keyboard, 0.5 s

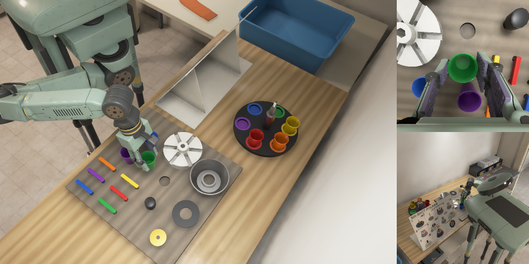R -126 853 430, 21 97 -14, -55 0 -84, 46. Base. Camera 1826, 3 85 53, 100 -4 0

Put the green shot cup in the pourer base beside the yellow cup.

> d81 r50 w28 q2 x7
